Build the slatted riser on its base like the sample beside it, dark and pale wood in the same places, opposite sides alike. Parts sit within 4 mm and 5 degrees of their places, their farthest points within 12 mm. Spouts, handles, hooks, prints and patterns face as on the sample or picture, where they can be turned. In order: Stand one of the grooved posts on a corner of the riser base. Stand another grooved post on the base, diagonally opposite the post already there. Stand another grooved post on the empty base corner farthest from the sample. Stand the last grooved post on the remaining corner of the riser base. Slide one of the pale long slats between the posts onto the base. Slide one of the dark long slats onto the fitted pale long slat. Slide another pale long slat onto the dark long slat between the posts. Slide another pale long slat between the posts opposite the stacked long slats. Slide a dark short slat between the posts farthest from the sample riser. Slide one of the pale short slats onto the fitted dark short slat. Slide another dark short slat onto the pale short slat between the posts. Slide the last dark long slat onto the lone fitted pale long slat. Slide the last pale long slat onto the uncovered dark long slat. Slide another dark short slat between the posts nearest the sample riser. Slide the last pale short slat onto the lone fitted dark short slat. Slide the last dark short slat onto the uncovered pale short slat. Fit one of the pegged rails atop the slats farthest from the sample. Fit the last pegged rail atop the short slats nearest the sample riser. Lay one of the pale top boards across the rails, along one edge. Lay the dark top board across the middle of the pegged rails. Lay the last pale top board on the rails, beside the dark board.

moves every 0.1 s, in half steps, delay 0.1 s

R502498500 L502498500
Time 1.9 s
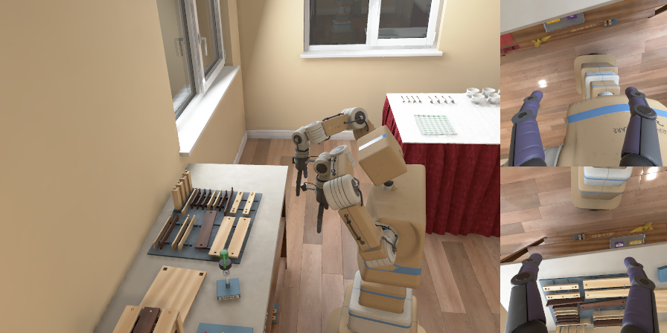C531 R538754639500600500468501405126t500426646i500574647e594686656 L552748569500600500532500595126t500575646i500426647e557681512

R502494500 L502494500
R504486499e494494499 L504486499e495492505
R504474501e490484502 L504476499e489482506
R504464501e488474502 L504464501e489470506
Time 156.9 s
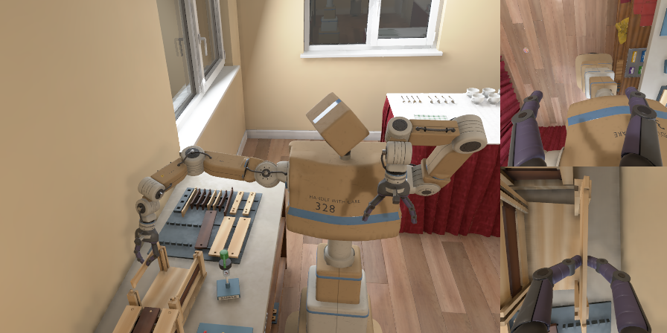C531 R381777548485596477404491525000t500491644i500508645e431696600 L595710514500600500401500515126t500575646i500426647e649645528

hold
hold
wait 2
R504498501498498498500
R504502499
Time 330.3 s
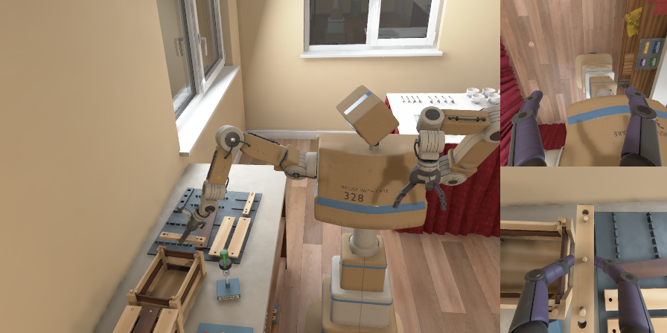C531 R412778583444582514524500597023t500480645i500520646e469670592 L624709530500600500401500515126t500575646i500426647e677645543

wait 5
R504496503
R503496505
hold
hold
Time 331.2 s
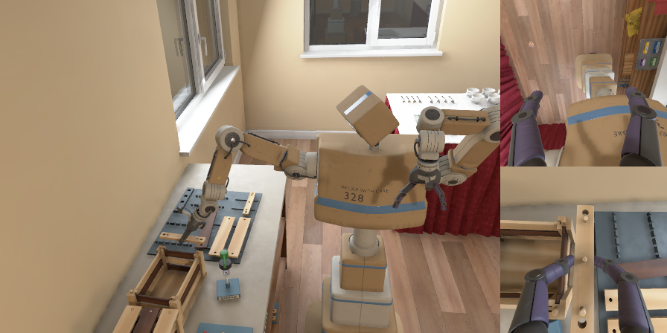C531 R412778584444582514524500597023t500480645i500520646e469670592 L624710530500600500401500515126t500575646i500426647e677645543

hold
R498498479
R492500458502500500500
R491504451
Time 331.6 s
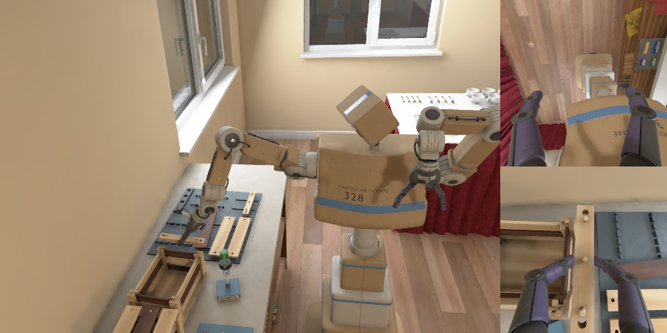C531 R411778581444582514524500597023t500480645i500520646e468671592 L624709530500600500401500515126t500575646i500426647e677645543

R492506458
R496504477
R500502492
R504500501
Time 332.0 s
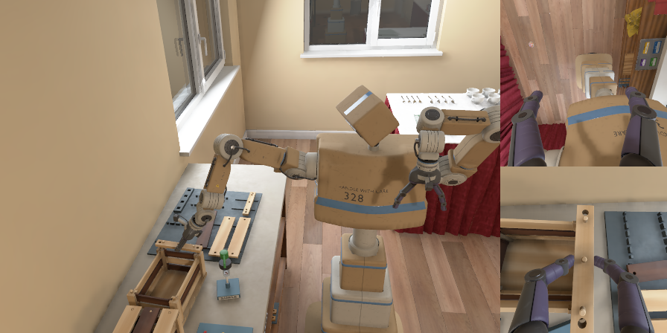C531 R409779573444581515525499597023t500480645i500520646e467675586 L624710530500600500401500515126t500575646i500426647e677645543

R504498501
hold
hold
R502496502
R502500502
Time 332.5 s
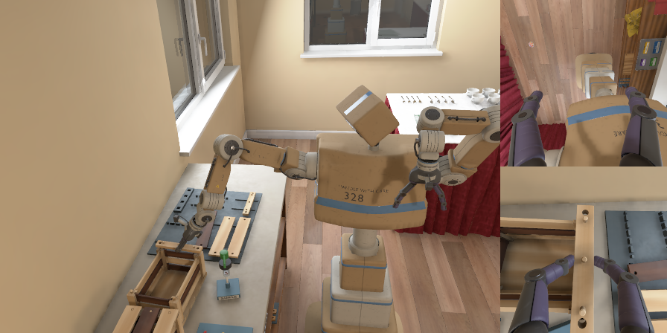C531 R409780573444581515524499597023t500480645i500520646e467675586 L624709530500600500401500515126t500575646i500426647e677645543

R502504502498498500500
R502506502
R502508502
R502508500
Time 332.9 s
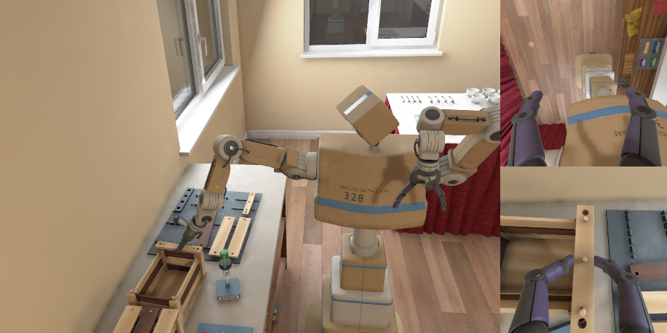C531 R409782573444582514524500597023t500480645i500520646e466677586 L624709530500600500401500515126t500575646i500426647e677645543

R502508502
R502506502
R502506502
hold
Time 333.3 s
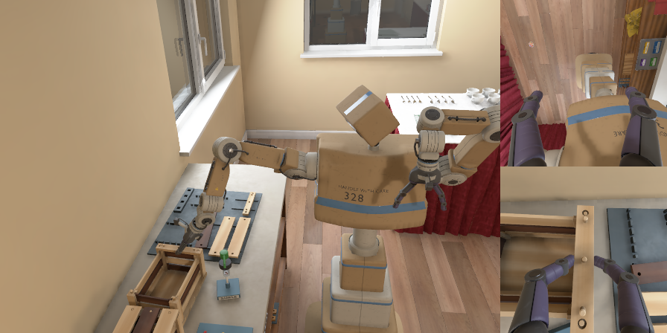C531 R409784573444582514524500597023t500480645i500520646e466678585 L624709530500600500401500515126t500575646i500426647e677645543

hold
hold
R502500502t500518493i500473489
R502496502t500503499i500495499
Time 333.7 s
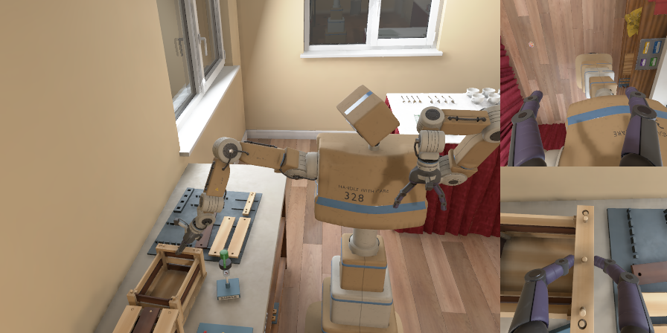C531 R409784573444582514524500597023t500480645i500520646e466679586 L624710530500600500401500515126t500575646i500426647e677645543

Rt500498500i500501500
Rt500496500i500503500
Rt500494500i500505500
Rt500494500i500506500
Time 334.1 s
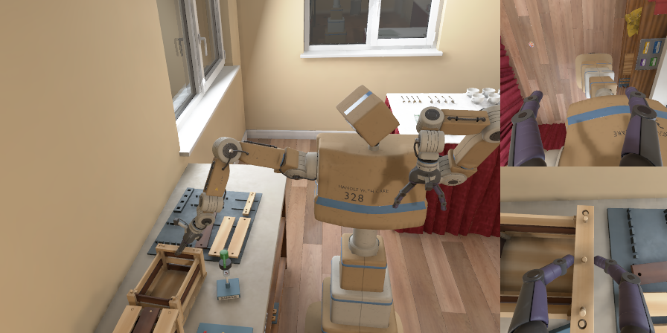C531 R408784573444582514524500597031t500476645i500524646e466678586 L624710530500600500401500515126t500575646i500426647e677645543

Ri500504500
Rt500497500i500504500
hold
R504496501
hold
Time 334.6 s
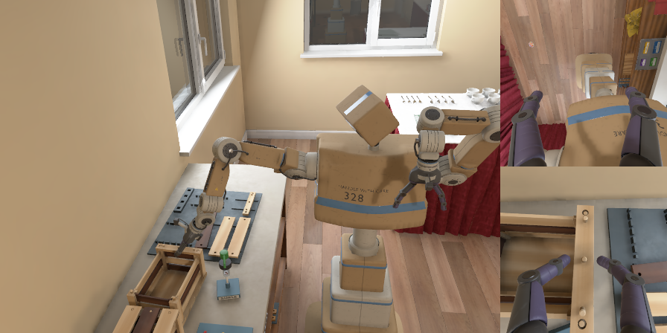C531 R409784573444582514524500597042t500471646i500529647e466678586 L624709530500600500401500515126t500575646i500426647e677645543

hold
R502492502i500499500
R504472503t500502500i500496499
R505452505t500506499i500489498
R515442525498508498500t500502500i500496499
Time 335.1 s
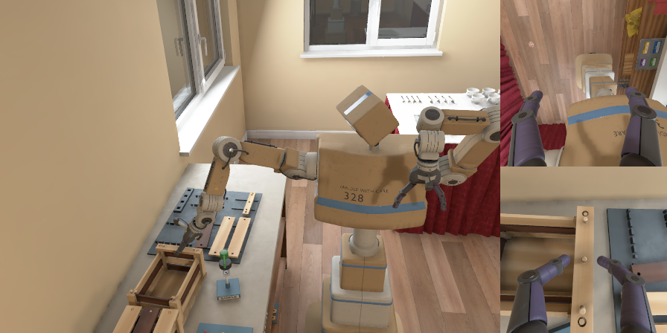C531 R409780573444582514524500597039t500472646i500527646e467674587 L624709530500600500401500515126t500575646i500426647e677645543

R529444550495516495500t500499501i500502501
R546466580491528492500e520456547
R559488607492538490500
R565504616492544488500
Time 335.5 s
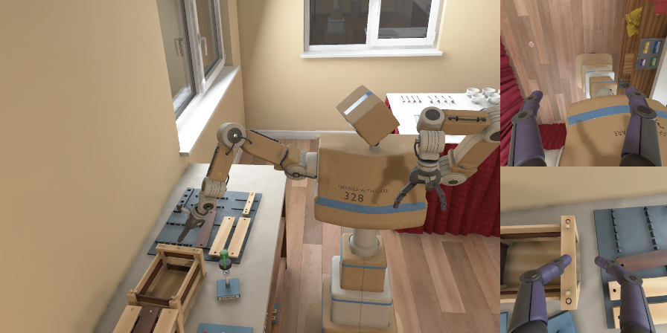C531 R416772586450585518538503593038t500472646i500526646e472665597 L624709530500600500401500515126t500575646i500426647e677645543

R567510619494546489500
R567512617496546491500
R567514617498544491500
R567516619498544491500
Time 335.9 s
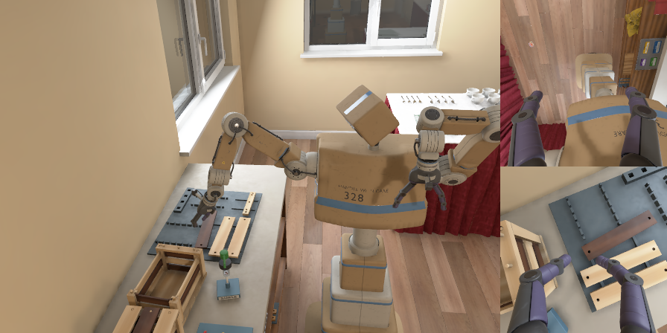C531 R431775611464589528566503575039t500472646i500527647e474662609 L624710530500600500401500515126t500575646i500426647e677645543

R567518619499546494500
R566518614503546496500e500506522
R566520614505546495500
R566522614505544497500
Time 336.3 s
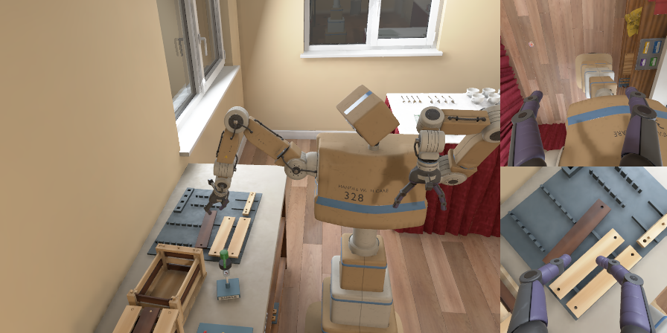C531 R445780636478590537587501549039t500472646i500527647e475663615 L624710530500600500401500515126t500575646i500426647e677645543

R567526617507544497500
R567528617508544500500
R565530616510544500500
R564534612512542500500
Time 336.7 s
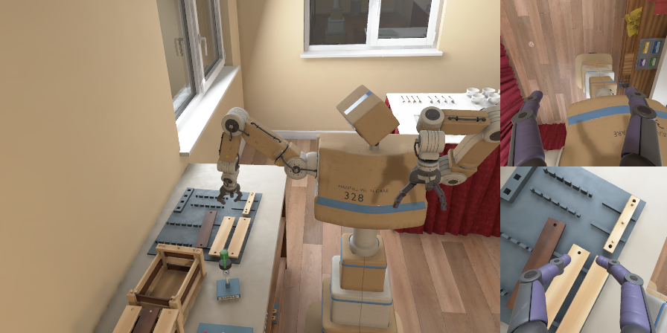C531 R459786660493588546598498519039t500472646i500527647e472670622 L624709530500600500401500515126t500575646i500426647e677645543

R564538612514542503500
R558540601514538503500
R550542587512532502500
R537542562509522504500
